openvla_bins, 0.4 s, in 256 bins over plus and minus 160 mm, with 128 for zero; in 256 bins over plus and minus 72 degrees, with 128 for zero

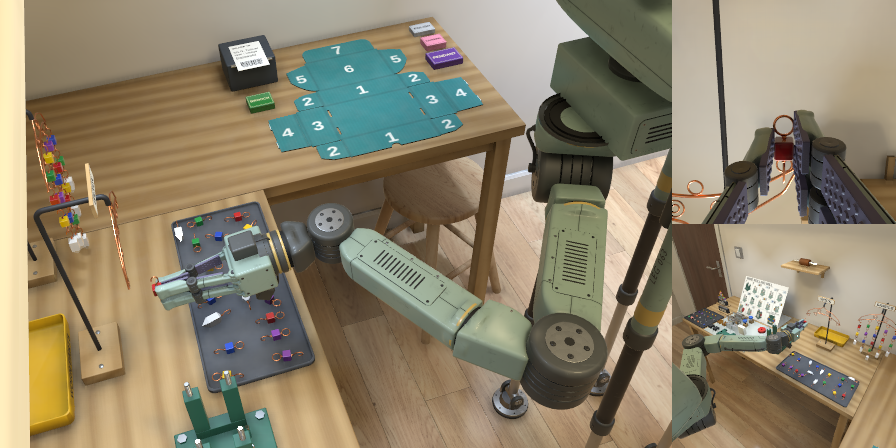R -237 92 1012, -94 32 -11, 30 66 -68, 13. Base. Camera 983, -4 -71 -71

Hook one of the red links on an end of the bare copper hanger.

125 128 128 128 128 128 19 128 128 128
